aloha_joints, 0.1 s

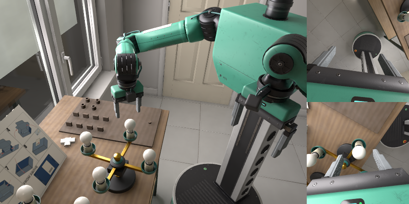R joints 62 42 -62 114 -106 105 160, 525 -189 249, 0 0 -100, -99 11 0, 75. L joints 101 60 -76 129 -70 105 -107, 411 254 443, 0 0 -100, 0 -100 0, 110. Torso joints 766. Base. Camera 850 454 840, -45 -66 -60, -84 54 4
[1.768, 1.048, -1.323, 2.256, -1.223, 1.825, -1.876, 1.00, 1.077, 0.734, -1.084, 1.982, -1.856, 1.831, 2.798, 0.69, 0.766, 0.000, 0.000, 0.000]

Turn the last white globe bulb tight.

[1.770, 1.047, -1.322, 2.255, -1.220, 1.827, -1.875, 1.00, 1.170, 0.819, -1.133, 2.005, -1.760, 1.799, 2.638, 0.69, 0.765, 0.000, 0.000, 0.000]
